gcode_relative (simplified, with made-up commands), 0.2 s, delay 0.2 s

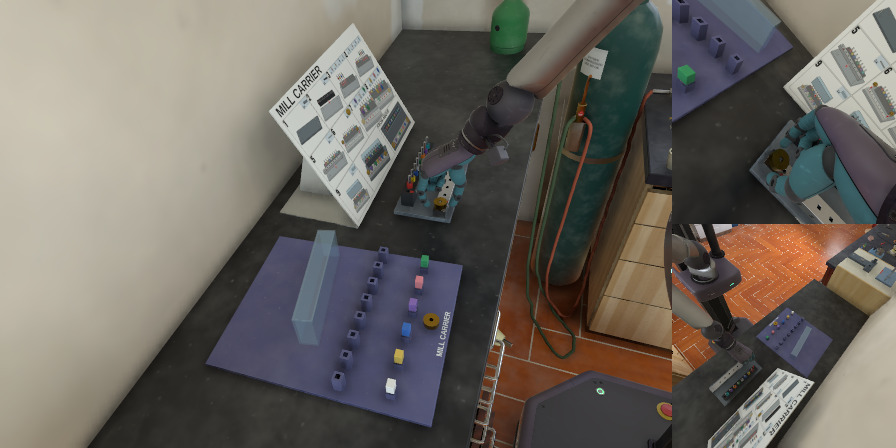R 514 -112 46, 0 0 -100, 96 29 0, 22, tips 15 21 124, 15 72 126, 6 43 74, -10 40 66, -22 39 59. Base. Camera 339 593 673, 38 -63 -68, -90 -41 -13

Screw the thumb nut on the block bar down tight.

G91 G1 X-0.1 Y-0.1 Z-0.2 A-0.2 B0.0 C9.0 S21.7
